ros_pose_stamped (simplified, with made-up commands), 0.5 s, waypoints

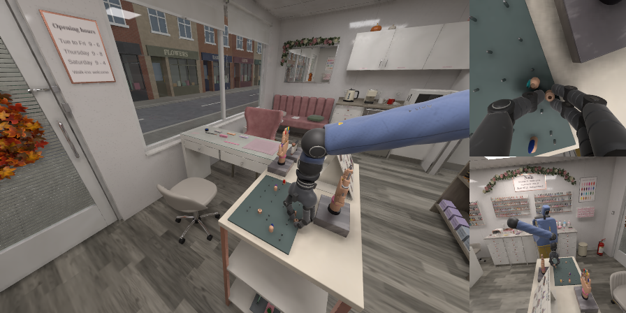R 661 -57 871, 0 0 -100, -61 -79 0, 10, tips 0 -17 177, 15 16 178, -15 15 179. Camera 142 27 1412, 83 30 -47, 34 -94 0
pose: {position: {x: 0.6606, y: -0.0565, z: 0.8709}, orientation: {x: -0.946, y: 0.324, z: -0.001, w: 0.001}}
gripper: {position: 0.0099}
thumb: {thumb_x: 0.0000, thumb_y: -0.0166, thumb_z: 0.1769}
index: {index_x: 0.0152, index_y: 0.0162, index_z: 0.1782}
middle: {middle_x: -0.0152, middle_y: 0.0154, middle_z: 0.1787}

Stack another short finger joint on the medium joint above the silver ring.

pose: {position: {x: 0.6606, y: -0.0566, z: 0.8705}, orientation: {x: -0.946, y: 0.323, z: -0.001, w: 0.001}}
gripper: {position: 0.0000}
thumb: {thumb_x: 0.0000, thumb_y: -0.0110, thumb_z: 0.1755}
index: {index_x: 0.0152, index_y: 0.0126, index_z: 0.1768}
middle: {middle_x: -0.0152, middle_y: 0.0101, middle_z: 0.1770}
